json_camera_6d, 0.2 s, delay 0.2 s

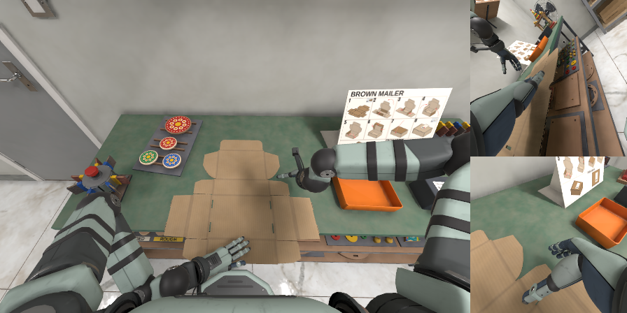R 201 71 678, -51 15 85, 85 -2 52, 81, tips 13 -10 103, 18 89 104, 4 89 105, -11 90 102. L -24 346 594, 20 50 84, -82 56 -14, 25, tips 47 -87 63, 22 -121 81, 4 -129 86, -15 -123 81. Base. Head 0 52. Camera 1470, 0 -61 -79
{"right": {"position": [0.201, 0.071, 0.678], "rotation": [-0.091, -0.989, 0.116, 0.854, -0.018, 0.519], "gripper": 0.081, "thumb": [0.013, -0.010, 0.103], "index": [0.018, 0.089, 0.104], "middle": [0.004, 0.089, 0.105], "ring": [-0.011, 0.090, 0.102]}, "left": {"position": [-0.024, 0.346, 0.594], "rotation": [0.544, 0.659, -0.520, -0.816, 0.561, -0.142], "gripper": 0.025, "thumb": [0.047, -0.087, 0.063], "index": [0.022, -0.121, 0.081], "middle": [0.004, -0.129, 0.086], "ring": [-0.015, -0.123, 0.081]}, "base": [0.000, 0.000, 0.000], "head": [0.001, 0.909]}

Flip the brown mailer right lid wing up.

{"right": {"position": [0.204, 0.034, 0.703], "rotation": [0.231, -0.971, 0.063, 0.749, 0.219, 0.625], "gripper": 0.081, "thumb": [0.013, -0.010, 0.103], "index": [0.018, 0.089, 0.104], "middle": [0.004, 0.089, 0.105], "ring": [-0.011, 0.090, 0.102]}, "left": {"position": [-0.018, 0.362, 0.611], "rotation": [0.485, 0.685, -0.543, -0.838, 0.542, -0.065], "gripper": 0.025, "thumb": [0.048, -0.087, 0.063], "index": [0.022, -0.120, 0.082], "middle": [0.003, -0.129, 0.085], "ring": [-0.015, -0.123, 0.081]}, "base": [0.000, 0.000, 0.000], "head": [0.002, 0.907]}
